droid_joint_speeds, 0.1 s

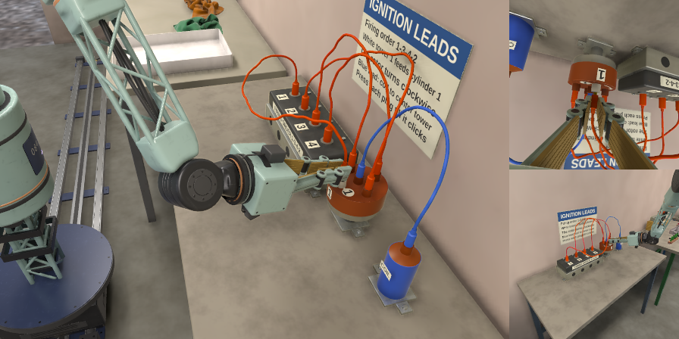R joints 50 54 95 103 62 -149, 875 -555 173, 92 24 -31, -25 97 0, 14. Torso joints 150. Camera 539 -1132 712, 20 74 -64, 97 -26 0

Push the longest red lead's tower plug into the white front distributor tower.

[0.00, 0.06, -0.02, 0.02, 0.01, -0.04, 1.00, 0.000]
